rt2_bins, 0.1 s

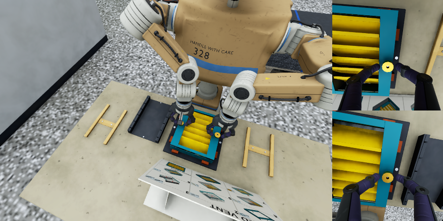R 323 -66 76, 0 0 -100, 10 -99 0, 33, tips 0 -25 146, 0 24 146. L 325 106 75, 0 0 -100, -10 99 0, 33, tips 0 25 145, 0 -25 147. Base. Camera 709 12 740, -53 -21 -82, -36 93 -1

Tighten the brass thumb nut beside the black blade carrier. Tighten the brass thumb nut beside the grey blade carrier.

0 127 128 128 128 128 174 199 128 131 128 128 124 128 128 128 128 128 128 173 200 128 125 129 128 133 128 128 128 128
